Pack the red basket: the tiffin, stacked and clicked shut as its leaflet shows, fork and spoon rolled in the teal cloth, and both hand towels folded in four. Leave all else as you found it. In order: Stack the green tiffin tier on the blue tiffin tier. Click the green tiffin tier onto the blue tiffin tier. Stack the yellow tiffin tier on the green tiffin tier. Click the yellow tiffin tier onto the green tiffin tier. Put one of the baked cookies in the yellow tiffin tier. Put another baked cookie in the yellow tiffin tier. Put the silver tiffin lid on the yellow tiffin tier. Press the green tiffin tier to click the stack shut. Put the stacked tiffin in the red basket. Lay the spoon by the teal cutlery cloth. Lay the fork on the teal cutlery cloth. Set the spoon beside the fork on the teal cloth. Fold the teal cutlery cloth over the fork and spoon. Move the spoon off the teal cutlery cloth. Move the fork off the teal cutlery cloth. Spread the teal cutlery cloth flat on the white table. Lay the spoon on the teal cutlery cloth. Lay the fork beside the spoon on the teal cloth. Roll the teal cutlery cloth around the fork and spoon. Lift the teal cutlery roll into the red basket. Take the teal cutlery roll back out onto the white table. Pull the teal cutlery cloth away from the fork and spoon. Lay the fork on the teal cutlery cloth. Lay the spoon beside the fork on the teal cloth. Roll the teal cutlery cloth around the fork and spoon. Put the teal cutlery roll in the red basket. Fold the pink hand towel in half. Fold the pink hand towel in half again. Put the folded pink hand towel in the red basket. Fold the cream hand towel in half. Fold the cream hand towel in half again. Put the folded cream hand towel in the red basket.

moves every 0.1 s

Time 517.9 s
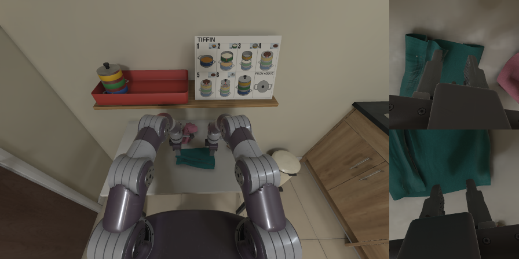C548 R527699379500600499499501600032e536591333 L476696379500600500498500600033e468590331 E500548

R501496516 L503499511
R501498510 L502500507
R501499504 L501500503501500500500
hold
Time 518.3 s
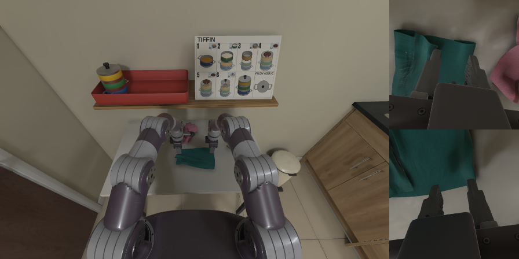C548 R528698384500600500499500600035e537593334 L477696383500600500498500600036e468592332 E500548

hold
hold
R499500503499500500497 L499501504500500500497
R498501508499500500492 L499503509499500500492
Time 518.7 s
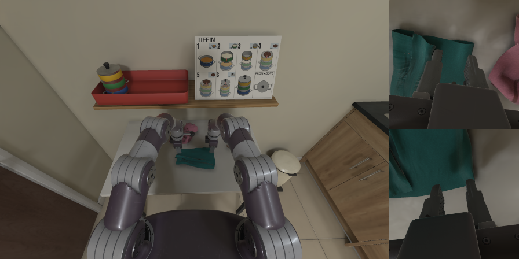C548 R528698385500600499499501600032e537594335 L477697384500600500498500600033e468593333 E500548

R498502513499500500500 L499506514
R498504514499500500500 L499508515499501500500
R498506511499500500500 L499508511499501500500
R499507506 L499508506499500500500
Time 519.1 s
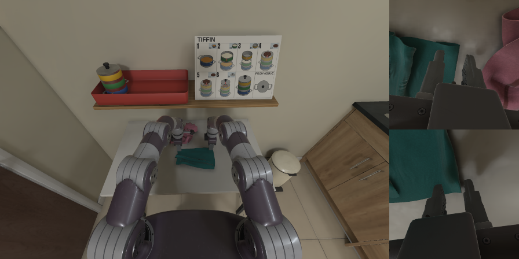C548 R527701391500600497499503600027e536602336 L476700389500600498499502600028e467602335 E500548

R500508502 L500509502
R500509501 L500509500
R500509500 L500508500
R500508499 L500505500
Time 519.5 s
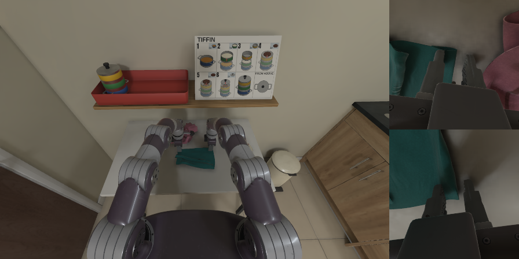C548 R527705391500600497499503600027e536607337 L476704390500600497499503600028e467607336 E500548

L500503499
hold
R500499499
hold
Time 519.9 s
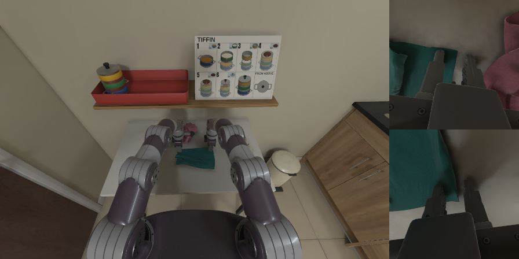C548 R527705391500600497499503600027e536608337 L476705390500600497499503600028e467607336 E500548

hold
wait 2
R500500499 L500500499
R500502499 L500501499
R500502499 L500502499
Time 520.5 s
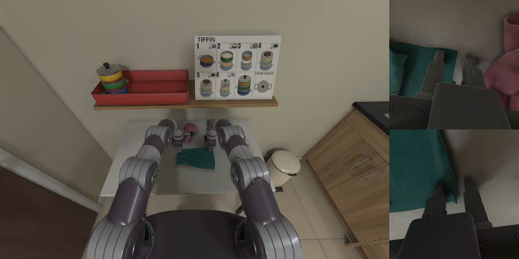C548 R527706392500600497499503600027e536608337 L476705390500600497499503600028e467608336 E500548

R500502499 L500502499
hold
R500502498500500500492 L500502498500500500492
R500502496 L500502497
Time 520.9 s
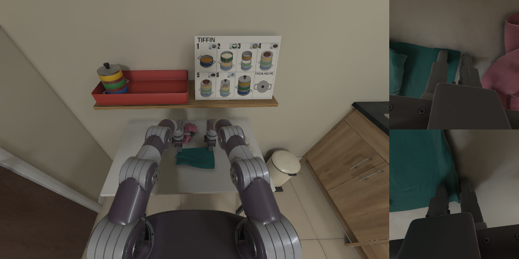C548 R527706392500600498499502600019e536609338 L476705391500600497499503600020e467608337 E500548

R500502495500500500493 L500502495500500500493
R500501494 L500502494
R500501494499500500493 L499502493500500500493
R500502493499499500493 L499502492500500500493
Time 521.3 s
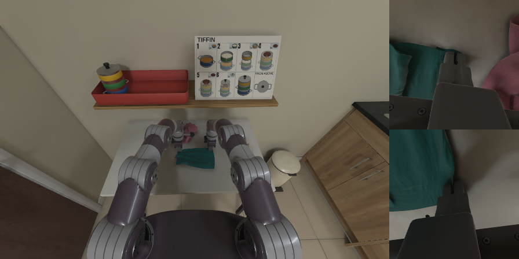C548 R526706390500600497499503600003e536607337 L476705389500600498499502600003e467606336 E500548

R500502494500499500495 L500501494500500500495
R500502495
L500502497
hold
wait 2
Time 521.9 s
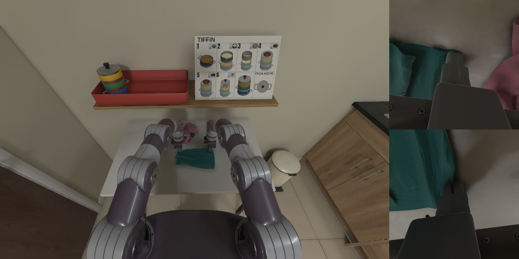C548 R526706389500600498498502600002e536606337 L476705388500600498499502600000e467605336 E500548

L500497499500500500510
L500495499500500500511
L500492499501500500500
L500490499502500500514
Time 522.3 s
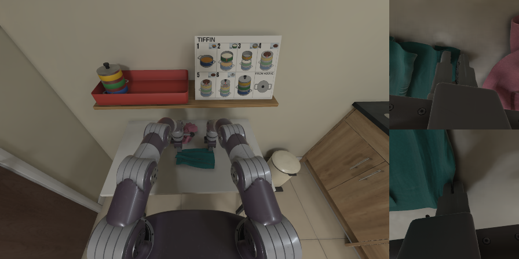C548 R527706389500600498498502600002e536606337 L476703388500600498499502600011e467603335 E500548

L500491499
L500495498501500500503
L500500498501500500500
L500504499
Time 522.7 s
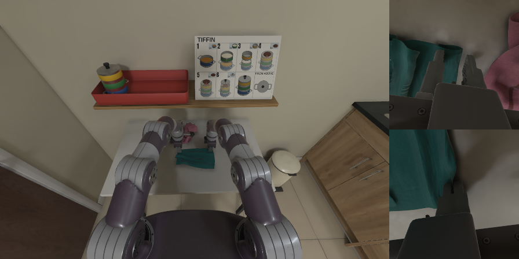C548 R527706389500600498498502600002e536606337 L476702388500600501499499600028e468600335 E500548

L500507499
L500508499
hold
hold
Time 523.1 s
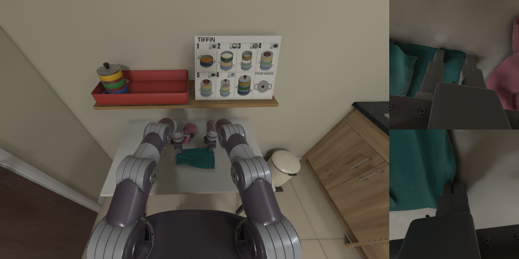C548 R527706389500600498498502600002e536606337 L476705388500600501499499600028e468603335 E500548

L500499499
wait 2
L500501499
L500502499
L500502499
